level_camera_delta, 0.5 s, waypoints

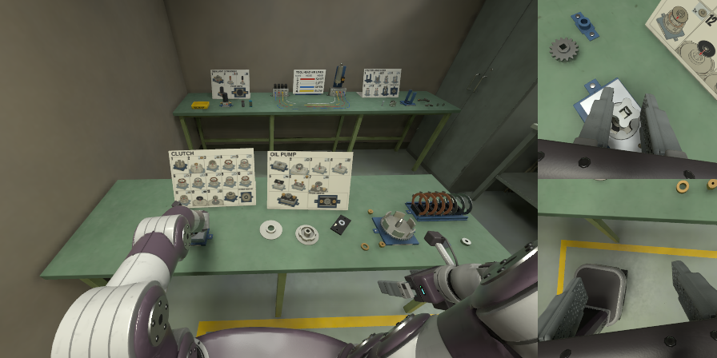R 335 530 212, -17 90 40, 96 5 28, 94. L -347 706 521, -51 70 49, 69 -1 73, 31. Base. Camera 1665, 0 66 75, 100 0 0

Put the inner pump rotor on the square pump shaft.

R500500499 L500505499499500500492 B500500500
